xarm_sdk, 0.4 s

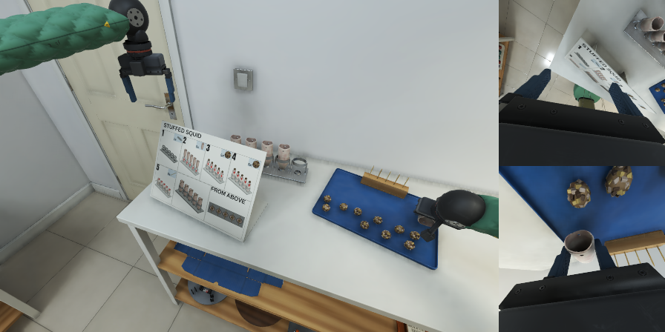R 598 -583 60, 50 -35 -79, 57 82 0, 44. L 806 297 375, 0 0 -100, 0 -100 0, 110. Base. Camera 148 -3 637, 78 0 -63, 0 -100 0
right.set_servo_cartesian([597.9, -583.4, 59.8, 179.8, 37.8, 145.2])
right.set_gripper_position(342)
left.set_servo_cartesian([806.1, 297.1, 374.8, -179.9, 0.1, 0.0])
left.set_gripper_position(850)
base.move(0.0, 0.0, 0.0)

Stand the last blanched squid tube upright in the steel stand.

right.set_servo_cartesian([623.8, -546.6, 129.1, 174.1, 37.1, 137.1])
right.set_gripper_position(266)
left.set_servo_cartesian([805.4, 297.6, 375.1, -179.9, 0.0, 0.0])
base.move(0.1, 0.0, 0.1)
